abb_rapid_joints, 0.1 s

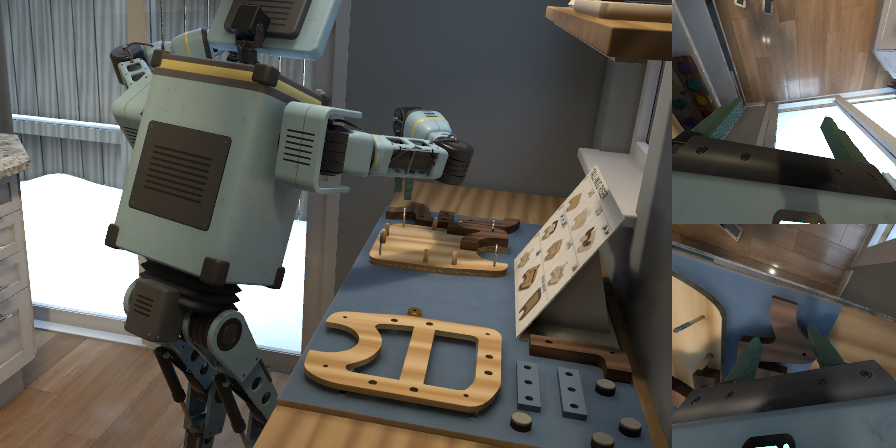R joints 100 33 -75 87 -100 98 -88, 550 -183 88, 1 0 -100, 63 77 0, 64. L joints 142 64 -99 113 110 -102 50, 413 327 256, 0 1 -100, 0 100 1, 110. Torso joints 450. Base. Camera -1140 -1057 638, 79 51 -33, 56 -83 5
T_ROB_R: MoveAbsJ [100.3,32.7,-75.2,87.3,-100.0,98.1,-87.9], vmax, fine, tool0;
T_ROB_R: g_MoveTo 64.2;
T_ROB_L: MoveAbsJ [141.9,63.8,-98.9,113.1,109.5,-102.1,50.3], vmax, fine, tool0;
T_ROB_L: g_MoveTo 110.0;
Set_torso [450.1];
Set_base [0.0,0.0,0.0];

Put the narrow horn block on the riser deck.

T_ROB_R: MoveAbsJ [99.7,32.7,-75.4,87.3,-100.5,97.4,-88.0], vmax, fine, tool0;
